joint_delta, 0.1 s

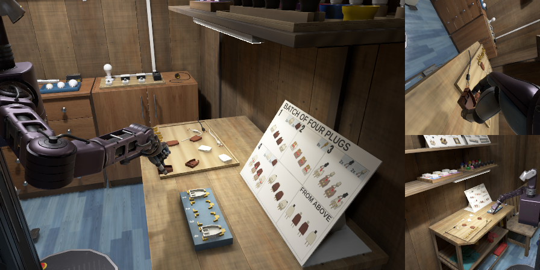R joints 70 74 -86 118 86 -37 -48, 454 -206 76, 41 -7 -91, 17 99 0, 20, tips 12 17 104, 12 61 105, 5 37 56, -9 35 51, -18 34 46. Torso joints 621. Base. Camera 270 -1044 587, 33 85 -42, 93 -37 -2

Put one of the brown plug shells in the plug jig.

R484531525399669490275485t500505499i501494499m500500500r500500500l500500500 B500500500
